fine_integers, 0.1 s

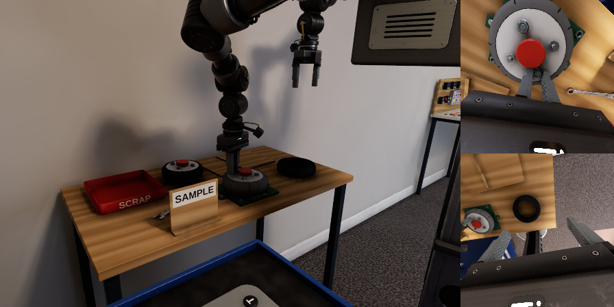R 440 -300 1170, 0 0 -100, -19 -98 0, 110. L 498 64 914, 0 0 -100, -4 100 0, 19. Base. Camera -58 769 1255, 60 -74 -30, -78 -63 1
44025,-30011,117007,-31257,2954,16,11000,49802,6365,91402,561,-31365,-35,1852,0,0,0

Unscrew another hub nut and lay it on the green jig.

44037,-29991,117009,-31259,2955,16,11000,49748,6436,91386,6546,-30729,84,952,5,0,1
